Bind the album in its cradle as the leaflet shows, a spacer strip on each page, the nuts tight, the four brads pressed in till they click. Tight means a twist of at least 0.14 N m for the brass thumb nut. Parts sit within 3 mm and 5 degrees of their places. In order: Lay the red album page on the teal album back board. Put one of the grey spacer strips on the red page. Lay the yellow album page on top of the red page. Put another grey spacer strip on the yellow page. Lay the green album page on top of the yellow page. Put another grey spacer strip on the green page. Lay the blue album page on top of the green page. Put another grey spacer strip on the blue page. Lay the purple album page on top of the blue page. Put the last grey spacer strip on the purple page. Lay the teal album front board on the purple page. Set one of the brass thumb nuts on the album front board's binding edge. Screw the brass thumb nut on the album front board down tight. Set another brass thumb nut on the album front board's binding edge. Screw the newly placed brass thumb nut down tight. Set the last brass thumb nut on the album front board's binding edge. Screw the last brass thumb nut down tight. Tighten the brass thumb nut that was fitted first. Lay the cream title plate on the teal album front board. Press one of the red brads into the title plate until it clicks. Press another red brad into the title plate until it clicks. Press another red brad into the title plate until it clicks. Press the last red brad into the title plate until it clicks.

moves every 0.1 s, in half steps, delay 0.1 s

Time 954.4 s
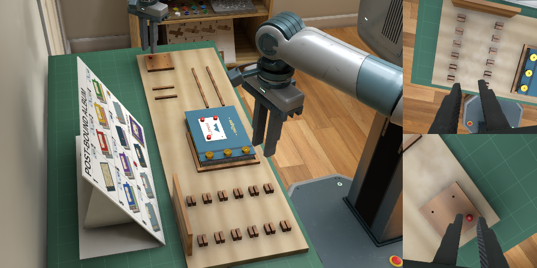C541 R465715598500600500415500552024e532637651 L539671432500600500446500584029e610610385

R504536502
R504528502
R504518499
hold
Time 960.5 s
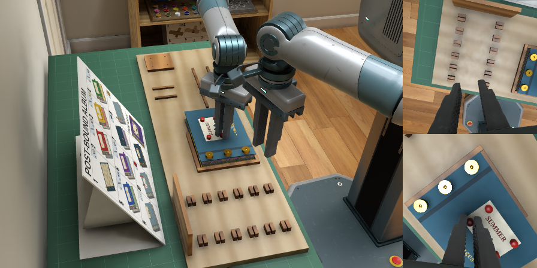C541 R522716493500600499415500552011e518646578 L540671432500600500446500584029e610610385

R502514503
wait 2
R502510503
R502506503
R502500503
R502494503
hold
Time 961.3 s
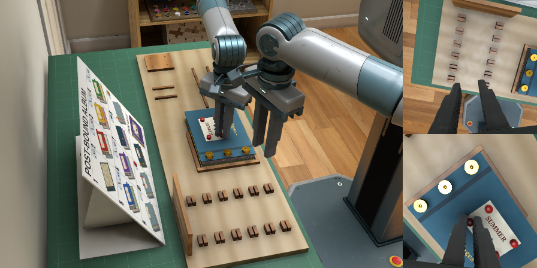C541 R522716493500600500415500552011e518646578 L539671432500600500446500584029e610610385

R502492503
hold
hold
hold
hold
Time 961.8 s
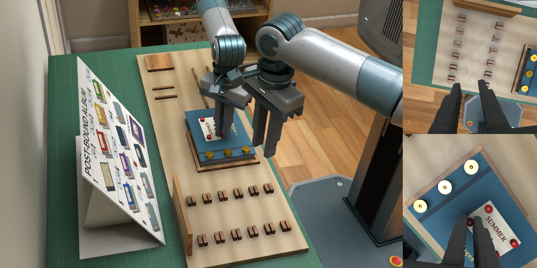C541 R523715493500600500415500552011e518646579 L539671432500600500446500584029e610610385

R501494502
hold
R501498502
R501500502500500500510
R501500502500500500509
hold
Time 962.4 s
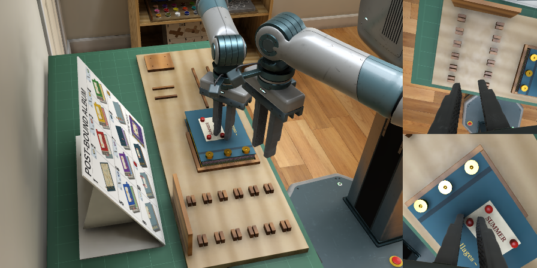C541 R522715493500600500415500552020e518646578 L540671432500600500446500584029e610610385

R501490504
R500478507500500500540
R500456524
R498438547
